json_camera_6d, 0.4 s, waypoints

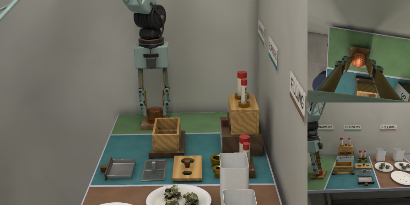R 4 22 1877, 5 94 33, 100 -3 -8, 57. Camera 706, -5 -94 -33
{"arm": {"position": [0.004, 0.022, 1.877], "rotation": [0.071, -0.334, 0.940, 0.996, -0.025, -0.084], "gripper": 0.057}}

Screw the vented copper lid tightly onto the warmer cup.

{"arm": {"position": [0.005, 0.024, 1.877], "rotation": [0.447, -0.318, 0.836, 0.893, 0.105, -0.437], "gripper": 0.072}}
